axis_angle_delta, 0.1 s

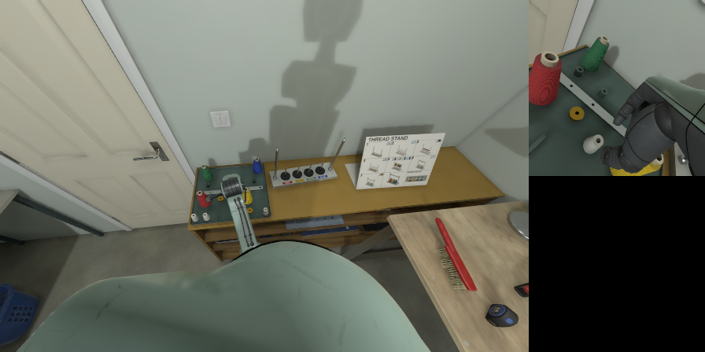R 446 365 93, -1 -1 -100, 79 61 -1, 24, tips 20 25 148, 20 84 150, 8 52 88, -13 49 78. Base. Head 24 54. Camera 97 30 865, 54 24 -81, 41 -91 0

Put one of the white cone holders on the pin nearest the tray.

position: -0.4 0.4 -1.7; rotation: 0.78 -0.06 0.62 0.3; gripper: 2.9; thumb: -0.1 -0.2 0.0; index: -0.2 0.5 0.0; middle: 0.0 0.1 0.2; ring: 0.0 0.0 0.2
base: 0.0 0.0 0.0
